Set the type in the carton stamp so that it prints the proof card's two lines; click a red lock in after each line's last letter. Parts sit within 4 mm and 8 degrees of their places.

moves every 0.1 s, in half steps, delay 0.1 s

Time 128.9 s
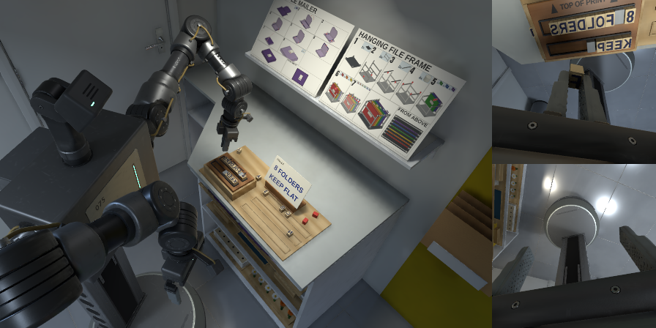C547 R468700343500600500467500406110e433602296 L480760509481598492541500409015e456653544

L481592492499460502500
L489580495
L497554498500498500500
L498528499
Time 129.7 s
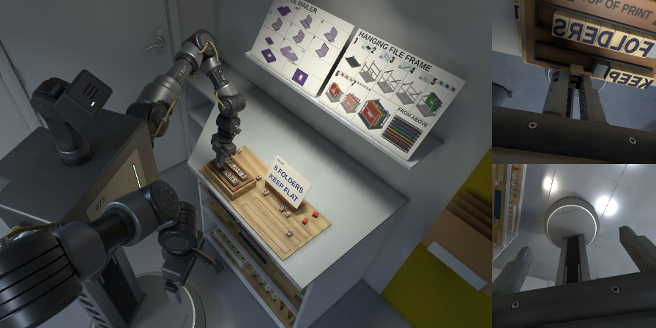C547 R468700343500600500467500406110e433602296 L477779507483598486562500422015e460665544

hold
hold
L500514500
L501528498
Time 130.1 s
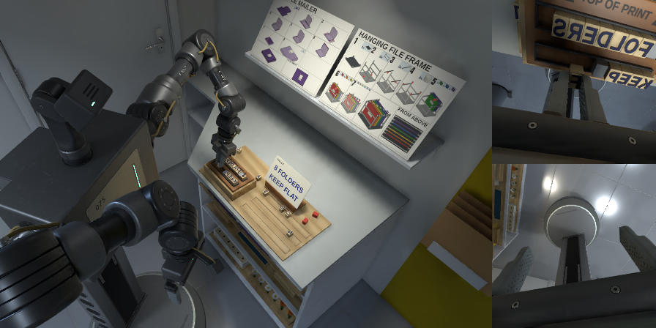C547 R468700343500600500467500406110e433602296 L477780507483598486562500422015e460665544

L501530498
L503522499
L504512501
L508506498501502498500
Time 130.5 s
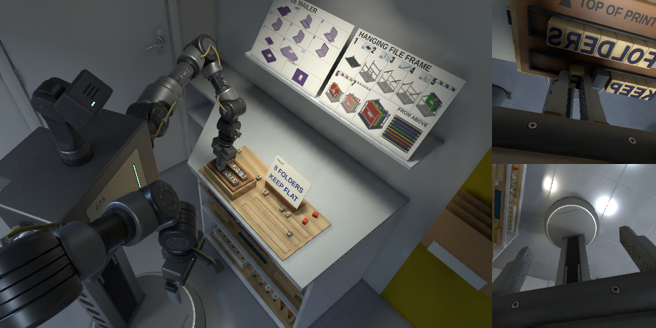C547 R468700343500600500467500406110e433602296 L478785507483597486562500422015e462669544

L507504497511502488500
L503506495518500476500
L501506496521500473500
L499504497516500480500
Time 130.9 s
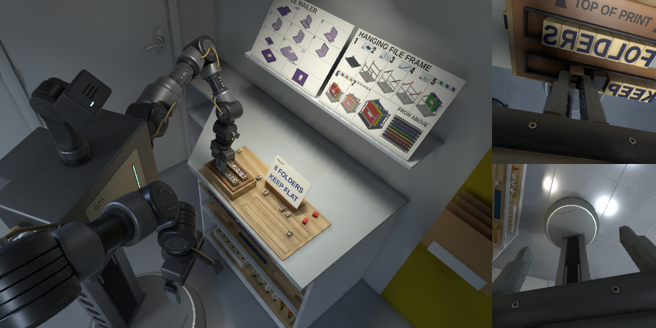C547 R468700343500600500467500406110e433602296 L478786506495600496562500421015e461670544

L498504499509500489500
hold
hold
hold
hold
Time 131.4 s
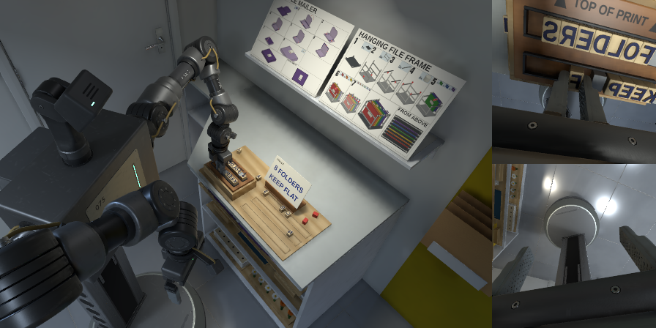C547 R468700343500600500467500406110e433602296 L478787506500600500562500421015e462670544

hold
hold
L499500502
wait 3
L500500500500500500510
L500500500500500500506
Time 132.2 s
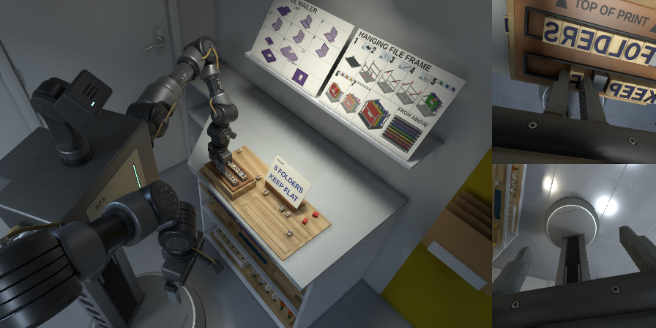C547 R468700343500600500467500406110e433602296 L478787506500600500562500421015e461670544

hold
hold
L500498500
L500486500
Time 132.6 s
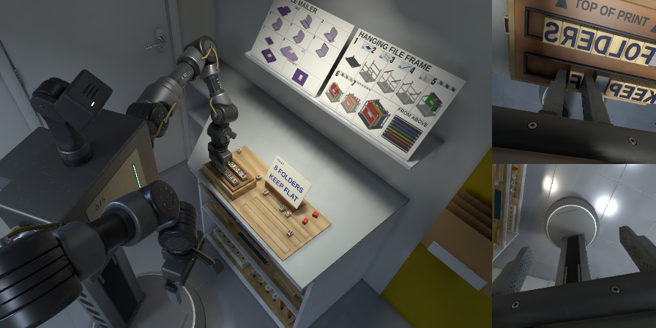C547 R468700343500600500467500406110e433602296 L478787506500600500562500421021e461670544

L499472502500506500500
L495460511500536500500
L489458524500566500504
L484468538500586500500
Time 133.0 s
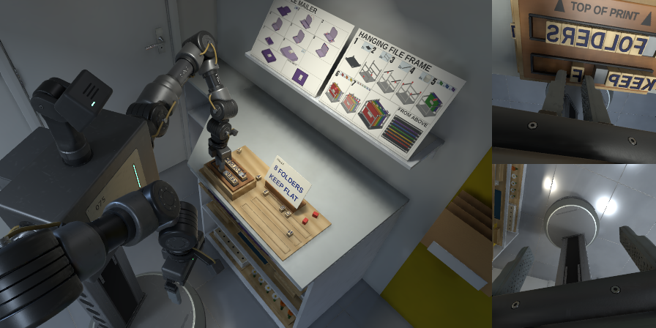C547 R468700343500600500467500406110e433602296 L477780509500600500543500410021e459662544

L482480548500592500508
L480490554500594500500
L481498557500594500503
L478506558500592500500
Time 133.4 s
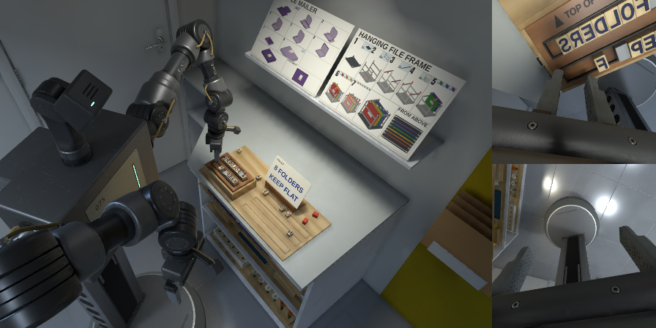C547 R468700343500600500467500406110e433602296 L474777519500600500480500402032e456653544

L477516559500592500500
L478534558500584500500
L482552553500572500500
L488564533500544500500
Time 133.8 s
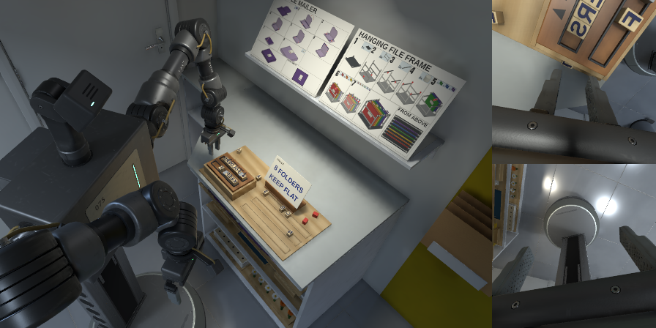C547 R468700343500600500467500406110e433602296 L470783530500600500431500428032e456654544

L494566516
L499550502
L500528500
hold
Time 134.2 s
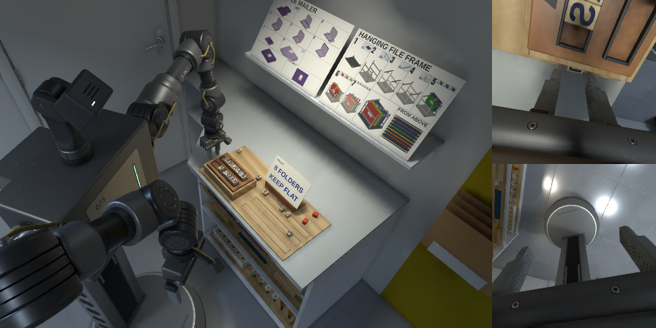C547 R468700343500600500467500406110e433602296 L469794532500600500425500434032e458663545

L498500499
hold
hold
hold
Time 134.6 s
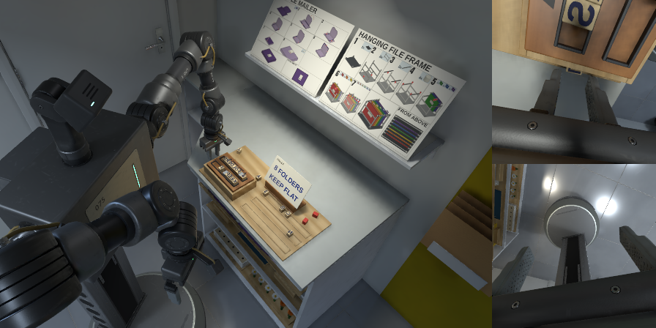C547 R468700343500600500467500406110e433602296 L469794532500600500425500434032e458663545

L500516500500498500496
L500530500500496500500
L500536500500496500500
L502528501
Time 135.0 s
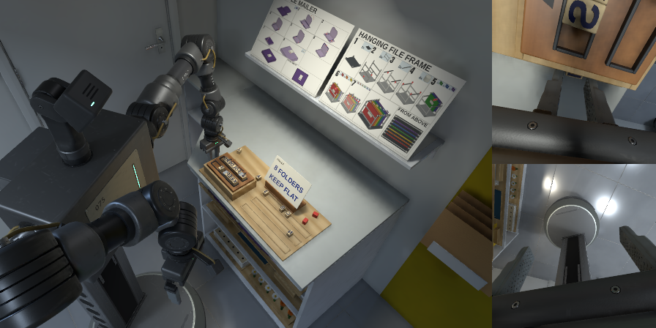C547 R468700343500600500467500406110e433602296 L469798532500600500426500432028e459668545

L501518498
L501506498500500500489
hold
L500500500
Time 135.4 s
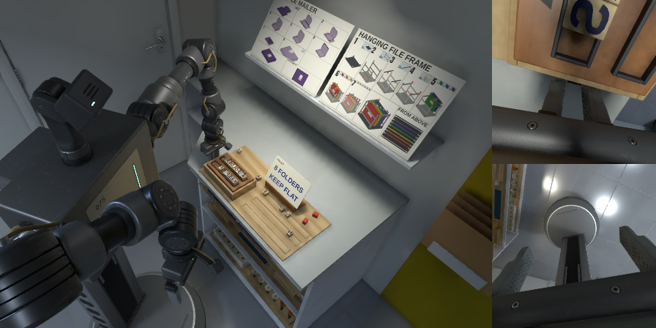C547 R468700343500600500467500406110e433602296 L469801532499600500426500432021e460670545

hold
L500498500500500500495
L500482500
L500462500500502500500
L499428497501514498500
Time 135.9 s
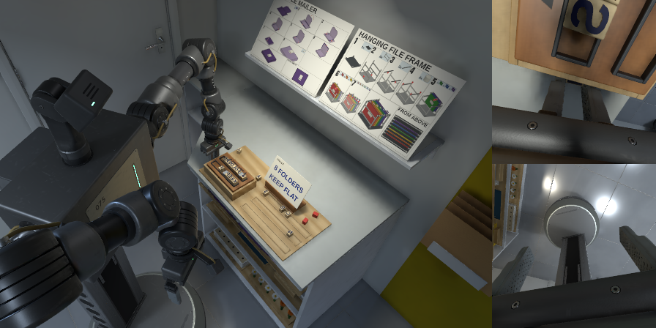C547 R468700343500600500467500406110e433602296 L469799532500600500426500432021e459667545

L499404497501532498500e476410493
L500406493501562498500
L503428488499590497500
L505450482501606496500
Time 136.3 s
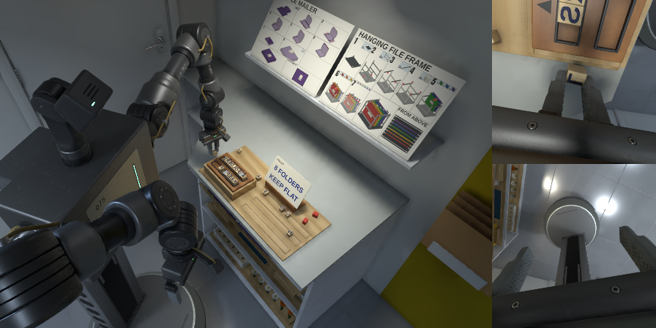C547 R468700343500600500467500406110e433602296 L469782531501600501410501457021e455651543

L508462481501608496500
L506472480501608496500
L507476478498610496500
L507480476498610496500
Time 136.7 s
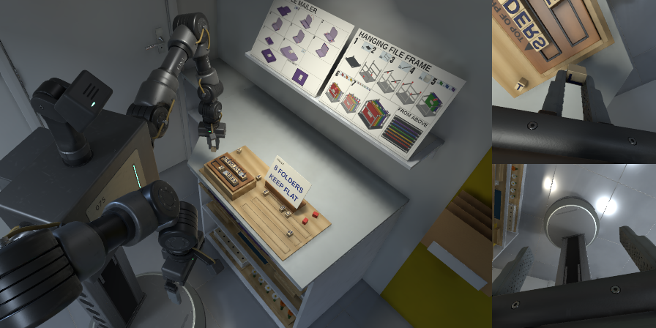C547 R468700343500600500467500406110e433602296 L471775528504600499404504529021e454644541

L507484476498610496500
L507488476498610496500
L507490476495610497500
L508494474494610498500
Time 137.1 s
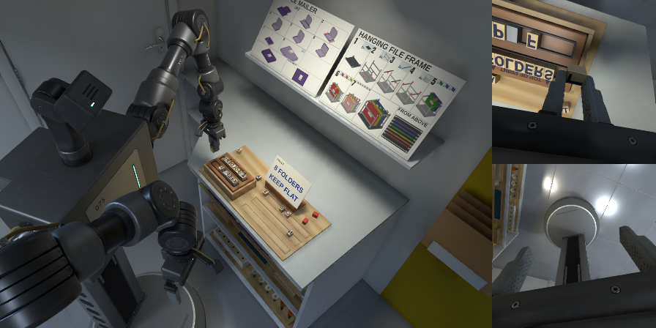C547 R468700343500600500467500406110e433602296 L472772523504600494451507587021e455642540

L510498475496608499500
L508502474496608499500
L508504474494610501500
L508510474496608502500
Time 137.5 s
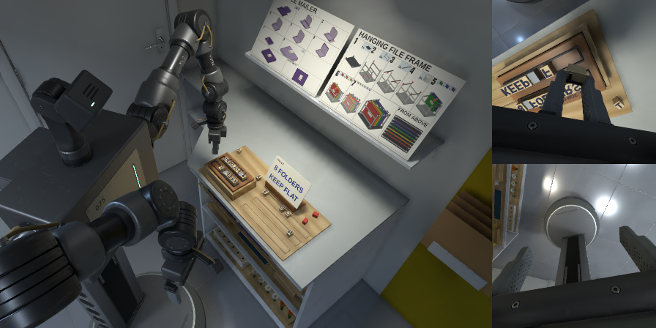C547 R468700343500600500467500406110e433602296 L473771518498599490523510597021e458644540

L510516475496602502500
L507530478499576502500
L504540483499546502500
L502536489500522500500
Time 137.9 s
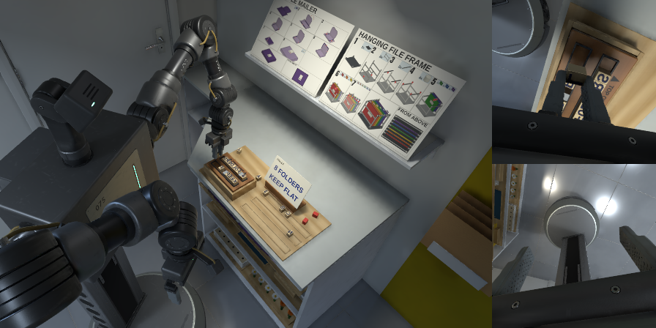C547 R468700343500600500467500406110e433602296 L475776513490599492574513566021e462653541

L502524497
hold
L498502499500500500500
hold
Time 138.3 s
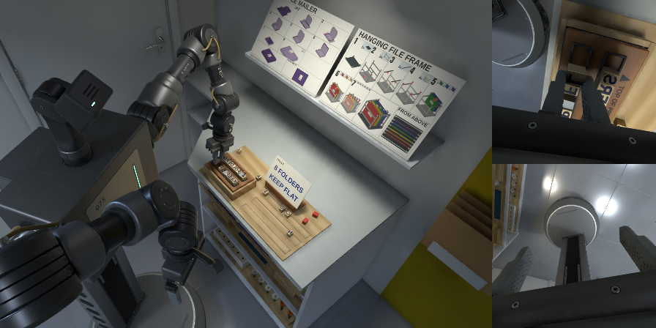C547 R468700343500600500467500406110e433602296 L475780512490599492578513561021e463657542

hold
hold
L500516500
L501530498
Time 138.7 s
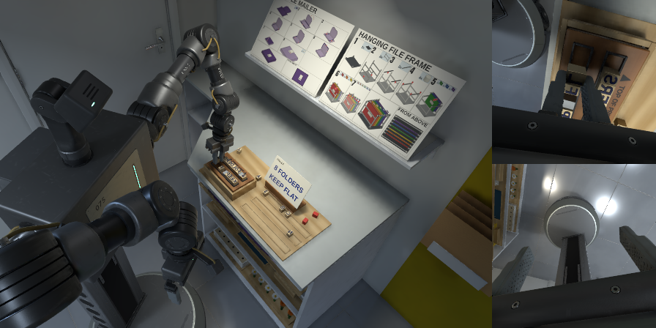C547 R468700343500600500467500406110e433602296 L475781512490599492578513561021e463658542

L501530498
L503516499
L504508501
L504504501501500498500
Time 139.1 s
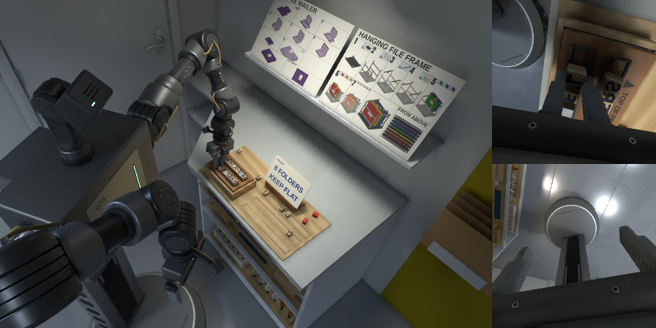C547 R468700343500600500467500406110e433602296 L476785512490599492578513561021e463662543

L505504496506500492500
L508504491512500486500
L512506486513500485500
L514504483511500488500
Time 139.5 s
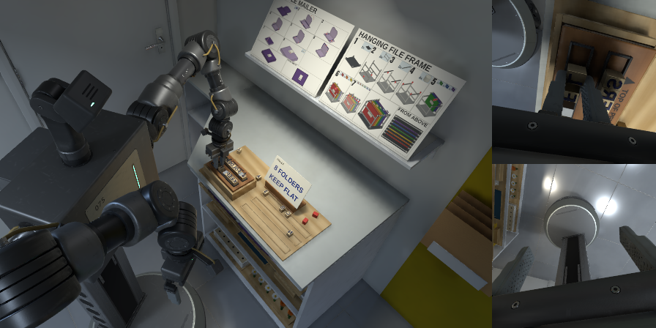C547 R468700343500600500467500406110e433602296 L477786511497600498579504562021e463664543

L512504486
L506502492
L502502497
hold
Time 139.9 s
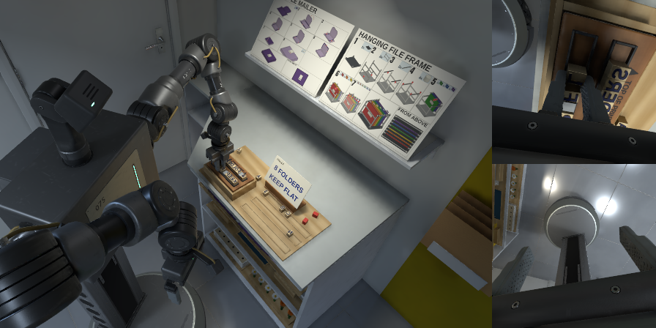C547 R468700343500600500467500406110e433602296 L478787509500600500579500562021e464667543

hold
L500500500500500500510
hold
hold
hold
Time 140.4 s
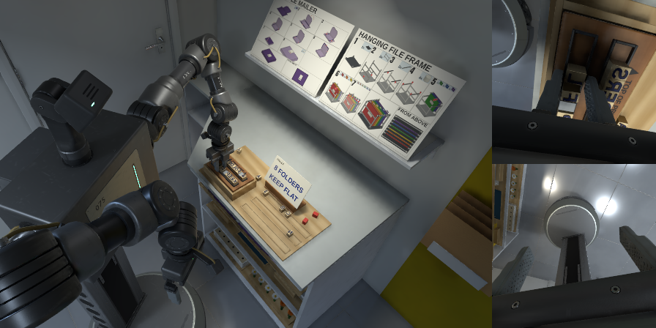C547 R468700343500600500467500406110e433602296 L478787509500600500579500562031e464667543

L498492499
L498478499
L507456500
L519432501500502500500
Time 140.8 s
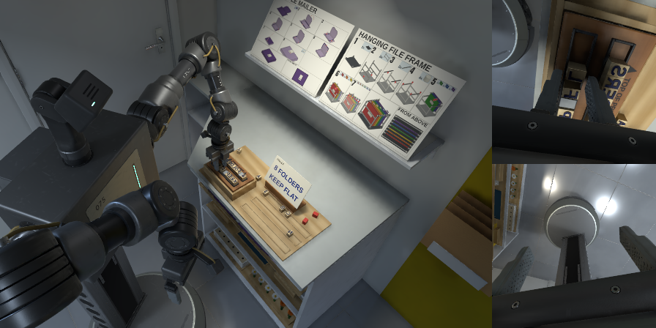C547 R468700343500600500467500406110e433602296 L478783509500600500579500562031e464663543

L546440500500504500500
L585476499500506500500
L614516499500506500497
L621534502500506500500
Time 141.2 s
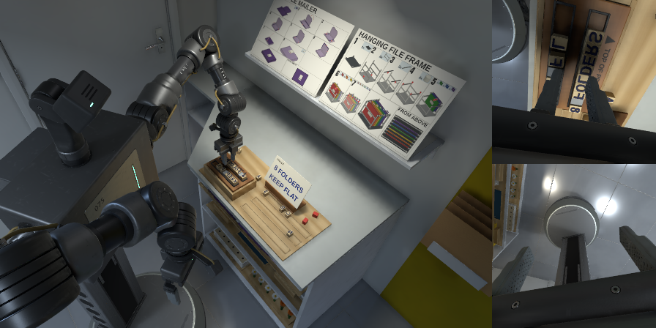C547 R468700343501600500467500406110e433602296 L493776508500600500581500559031e465665543

L620544504500506500500
L611552503501506498500
L590558498501504498500e532632466
L563558496
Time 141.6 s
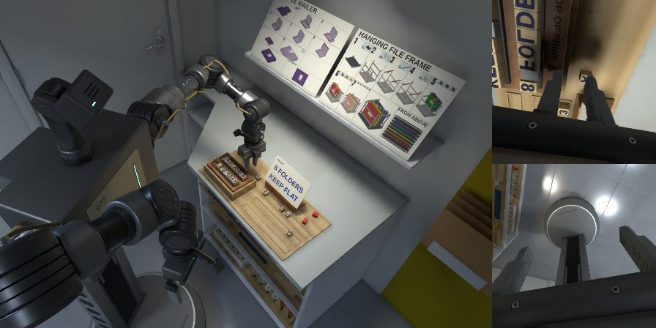C547 R468700344500600500467500406110e433602296 L515786509500600499583501556028e469693539

L537550498503502499500
L516536501
L504518501
hold
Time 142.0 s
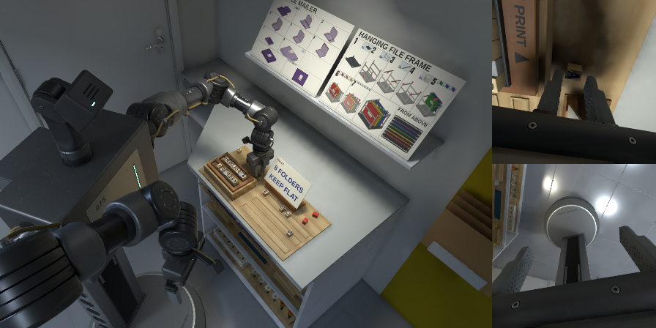C547 R468700343500600500467500406110e433602296 L520794508500600500583500555028e472702536

hold
L500498500
hold
hold
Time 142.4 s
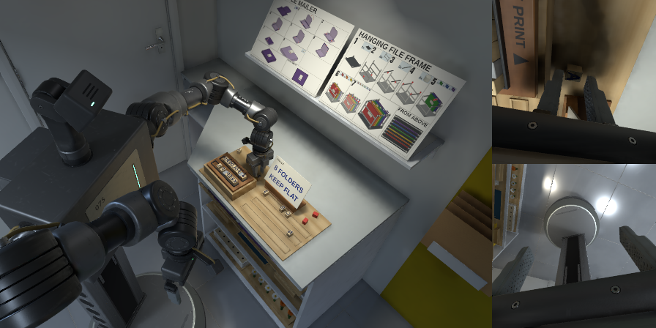C547 R468700343500600500467500406110e433602296 L520794508500600500583500555028e472701536

hold
L499516502
L499532502
L498538499
L501528498
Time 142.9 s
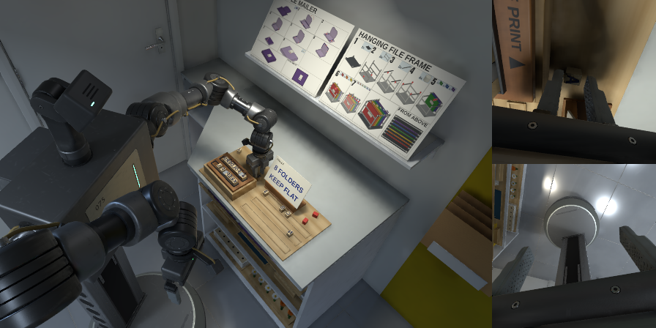C547 R468700343500600500467500406110e433602296 L520798508500600500583500555028e472704535

L500516500
L500506500500500500489
L500502500
hold
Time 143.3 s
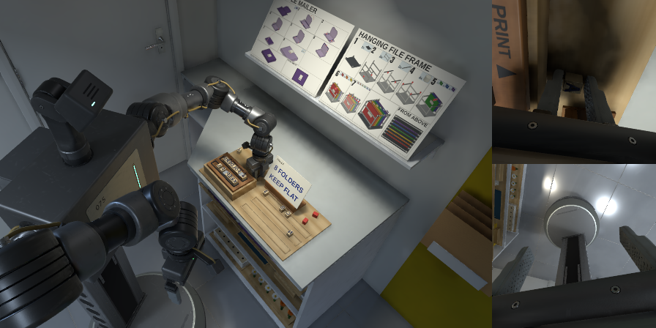C547 R468700343500600500467500406110e433602296 L520801508500600500583500555028e472706534

hold
L498498499
L498486499
L494466501499500502495
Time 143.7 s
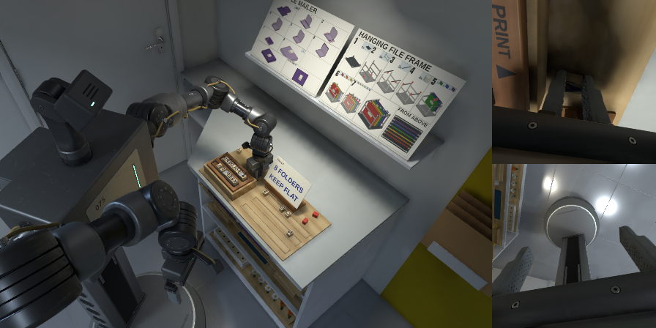C547 R468700343500600500467500406110e433602296 L520800508500600500583500555021e472705534

L479436503496498502500
L457412507495496504500
L428408510497496505500
L407420512496496507500
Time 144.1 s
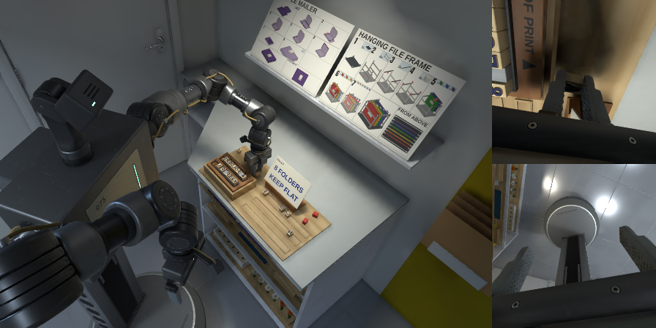C547 R468700343500600500467500406110e433602296 L514787509499600498582502557021e468689541

L390442513494496508500
L381460512493494510500
L376478513492494509500
L380492514493494507500
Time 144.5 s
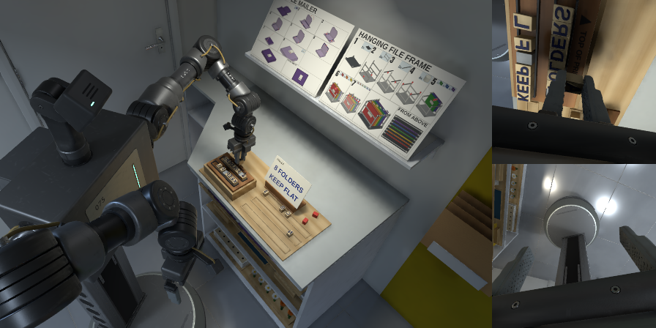C547 R468700343500600500467500406110e433602296 L493777512493600496580508559021e464660542

L397508513494496506500
L423518511497498505500
L455520506498498503500
L481516504
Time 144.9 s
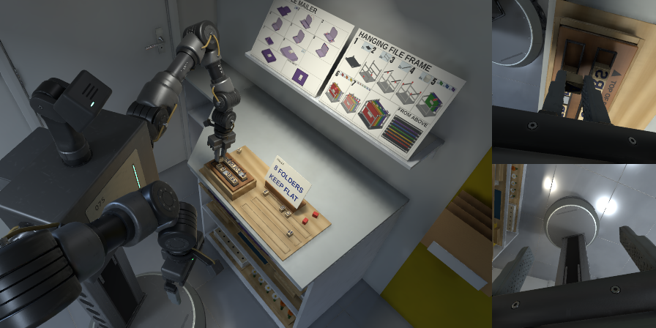C547 R468700343500600500467500406110e433602296 L474778515490599492578513561021e463654541

hold
hold
hold
hold
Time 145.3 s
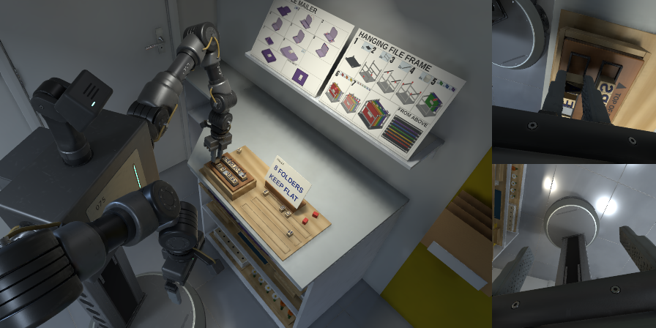C547 R468700343500600500467500406110e433602296 L473780515490599492578513561021e463655542

L501516498
L501528498
L499528497
L500518500
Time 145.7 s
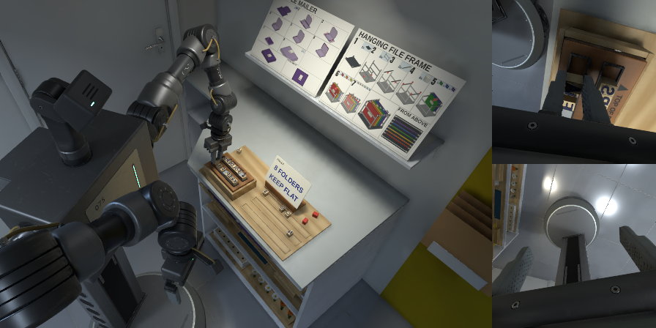C547 R468700343500600500467500406110e433602296 L473783515490599492578513561021e463659542

L502510501
L504504501501500498500
L505502496506500492500
L507504490512500486500
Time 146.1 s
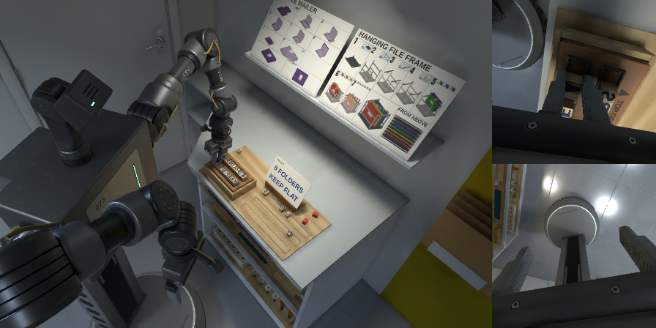C547 R468700343500600500467500406110e433602296 L474785515490599492578512561021e463660543

L509506487513500485500
L511506483509500489500
L509504487504500493500
L506502492
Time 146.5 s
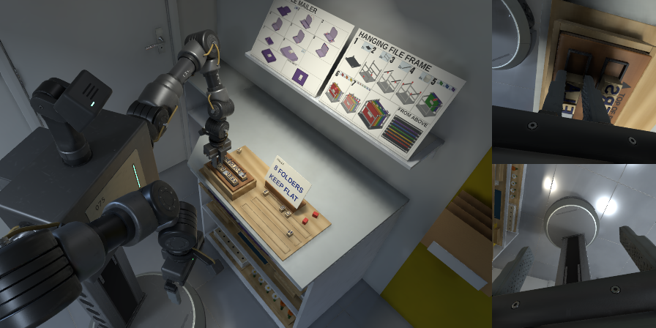C547 R468700343500600500467500406110e433602296 L475786512499600500579501562021e463663543

hold
hold
hold
L500500500500500500510
